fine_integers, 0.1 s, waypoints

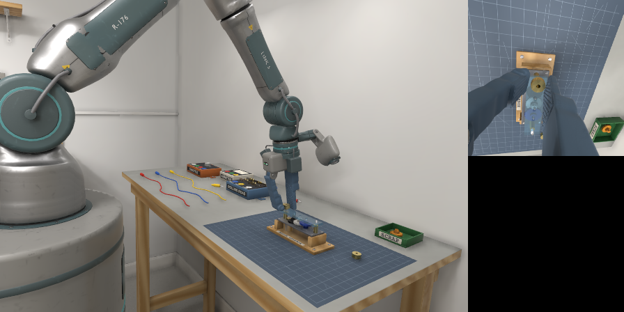R 601 -27 75, 16 -2 -99, 98 -13 17, 25. Base. Camera 35 -643 344, 52 84 -17, 85 -52 4
60079,-2728,7489,22656,19857,1662,2465,0,0,0

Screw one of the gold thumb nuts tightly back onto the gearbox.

59948,-2075,7495,15451,26304,2375,2465,44,-84,-1
